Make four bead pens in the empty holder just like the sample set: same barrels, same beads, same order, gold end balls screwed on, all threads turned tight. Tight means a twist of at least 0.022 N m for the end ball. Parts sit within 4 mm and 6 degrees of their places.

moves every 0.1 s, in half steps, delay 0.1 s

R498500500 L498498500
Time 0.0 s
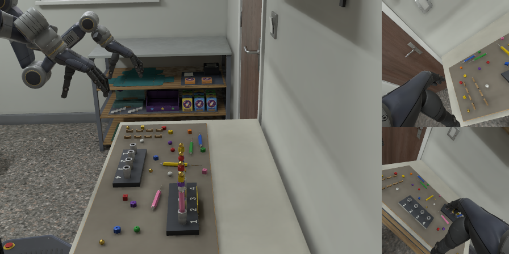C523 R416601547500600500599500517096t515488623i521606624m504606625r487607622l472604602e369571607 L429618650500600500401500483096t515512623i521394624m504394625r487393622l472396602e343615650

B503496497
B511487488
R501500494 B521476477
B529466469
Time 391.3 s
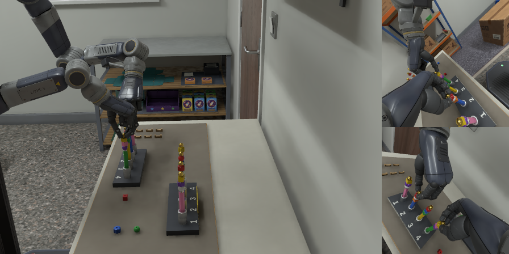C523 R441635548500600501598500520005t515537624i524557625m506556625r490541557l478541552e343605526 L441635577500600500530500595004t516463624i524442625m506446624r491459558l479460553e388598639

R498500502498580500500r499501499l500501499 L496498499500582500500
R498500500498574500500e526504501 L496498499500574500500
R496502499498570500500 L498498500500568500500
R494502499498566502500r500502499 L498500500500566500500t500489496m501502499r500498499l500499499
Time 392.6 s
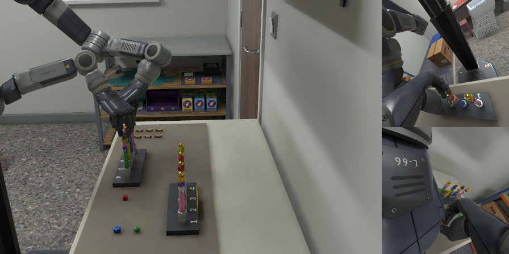C523 R441635549500600500582500443005t515537624i524557625m507556626r490543556l478542551e346602540 L441635577500600500590500543004t515463624i524442626m506446624r490457555l478458551e409585633

Lt500489496
hold
hold
R496498499500498500500t500505498i499498499m500497498 L498498500500498500500t500494498i499504499m500501500
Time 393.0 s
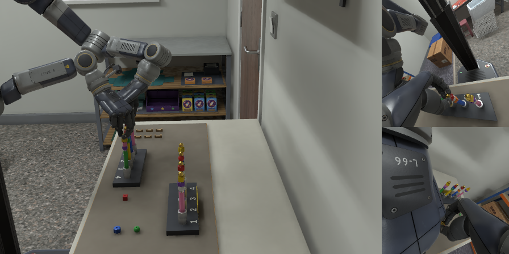C523 R441635548500600500582500443005t515537624i524557625m507556626r490543556l478542551e346602540 L440635577500600500590500544004t515463624i524442625m506446624r490457555l478458551e409585633

R496500499500492500500t500501500i500499500m500499500 L498498500500492500500t500499500i500501500
R498500500500476500500t500499500i500501500m500501500 L498498500500476500500t500502500i500499500m500499500
R496500499500460500500t500498500i500503500m500503500 L498498500502460500500t500503500i500498500m500497500
R496500499502442500500t500497500i500504500m500505500e490510445 L498500500500444500500t500504500i500496500m500496500
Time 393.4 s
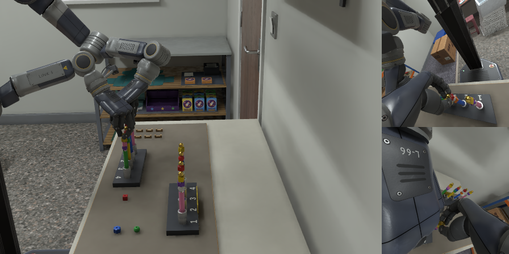C523 R440635549500600499591500458008t515535625i524559625m507557626r490543556l478542551e345605532 L440635577500600500581500559008t515466624i524440625m506445624r490457555l478458551e405588635

R498498500502428500500t500495500i500506500m500507500r500499502l500499501e481502472 L498500498500428500500i500496500m500496500
R498498500500420500500i500504500r500498504l500498504 L496498499500420500500i500498500m500495500r500501502l500501501
R498498498500414500500i500501500m500503500r500499503l501497504 L498498502500414498500t500502500m500496501r500504504l501503503
R498498498500412498500r500499506l501499505 L498498500500412500500m500496501r500501505l501502505e409542499
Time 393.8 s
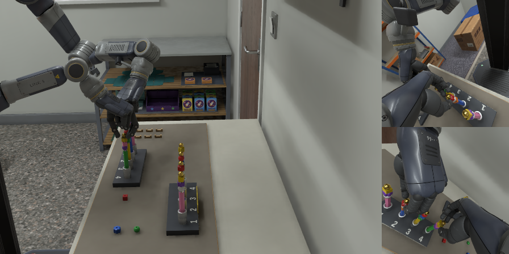C523 R440635549499600500599501517019t515530625i524564625m507564626r490541559l478540554e343605525 L440635577500600500534500594015t515468624i524437625m506439625r490458557l478459552e389598638

R498498498500410498500r500499505 L498498498500412500500r500503505
R498500498500410500500r500500504l500500503 L498500498500410500500r500500506l500500502
R498500498502410500500r500500502 L498500500500410500500i500499500l500500503
R498500498502410502500r500500502l500500502 L498498500502412500500r500499503
